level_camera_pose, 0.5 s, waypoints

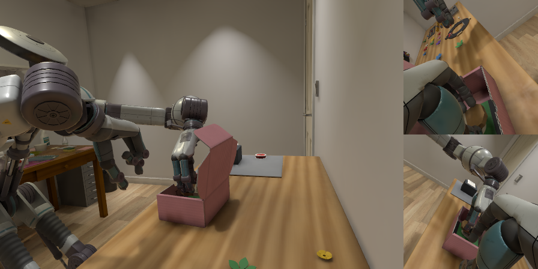R -176 173 563, 13 96 23, 43 -26 87, 21, tips 21 29 154, 23 87 155, 9 55 93. L -58 273 753, 10 99 -3, 26 0 97, 36, tips 21 -29 153, 30 -85 153, 5 -85 156. Base. Camera 351, -1 16 99, 100 6 0
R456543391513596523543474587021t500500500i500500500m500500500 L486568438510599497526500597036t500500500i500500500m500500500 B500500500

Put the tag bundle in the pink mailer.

R456543391513596523542474587021 L486577438510599497526500597020t500487498i500502499m501513495
